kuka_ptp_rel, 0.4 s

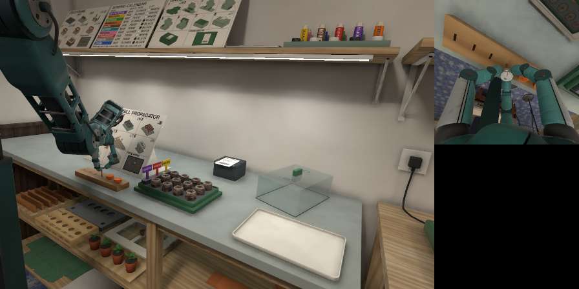R joints -100 33 75 33 -84 126, -71 493 66, 0 0 -100, 93 -38 0, 21, tips 0 -18 152, 16 9 152, -17 10 152. Torso joints 727. Base. Camera 475 -395 421, -9 97 -24, 99 11 7

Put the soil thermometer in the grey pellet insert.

PTP_REL {A1 0.00, A2 0.45, A3 1.90, A4 -0.11, A5 -1.97, A6 1.28}
GRIP(6.2)
